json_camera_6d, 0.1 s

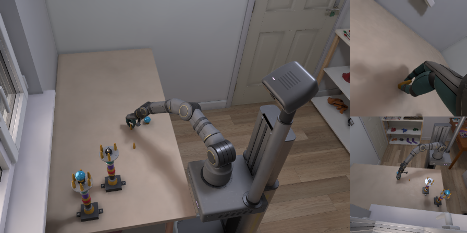R -257 57 1954, -5 71 70, -85 -40 34, 0, tips 13 32 104, 14 51 105, 6 37 56. Base. Camera 1453, 5 -71 -70
{"arm": {"position": [-0.257, 0.057, 1.954], "rotation": [-0.520, 0.581, -0.626, -0.853, -0.397, 0.339], "gripper": 0.000, "thumb": [0.013, 0.032, 0.104], "index": [0.014, 0.051, 0.105], "middle": [0.006, 0.037, 0.056]}, "base": [0.000, 0.000, 0.000]}

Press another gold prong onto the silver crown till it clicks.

{"arm": {"position": [-0.257, 0.045, 1.934], "rotation": [-0.508, 0.586, -0.631, -0.860, -0.389, 0.331], "gripper": 0.000, "thumb": [0.014, 0.041, 0.101], "index": [0.015, 0.041, 0.102], "middle": [0.006, 0.037, 0.055]}, "base": [0.000, 0.000, 0.000]}
